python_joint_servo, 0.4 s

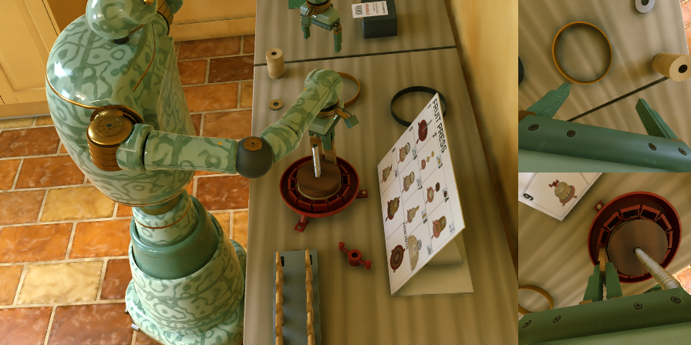R joints 87 9 -89 72 -131 105 58, 517 -10 151, 0 2 -100, -45 -89 -1, 7. L joints 109 60 -121 86 -106 84 -130, 495 421 152, 0 0 -100, -79 62 0, 110. Torso joints 366. Base. Camera 603 -1290 1489, -15 66 -74, 99 7 -13
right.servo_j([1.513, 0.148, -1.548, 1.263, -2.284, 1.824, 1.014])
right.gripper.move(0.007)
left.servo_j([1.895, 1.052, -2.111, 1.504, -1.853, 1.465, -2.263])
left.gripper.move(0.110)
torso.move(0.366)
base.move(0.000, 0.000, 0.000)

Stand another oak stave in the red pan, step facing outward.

right.servo_j([1.512, 0.150, -1.548, 1.265, -2.283, 1.824, 1.014])
right.gripper.move(0.027)
left.servo_j([1.895, 1.052, -2.111, 1.504, -1.853, 1.464, -2.263])
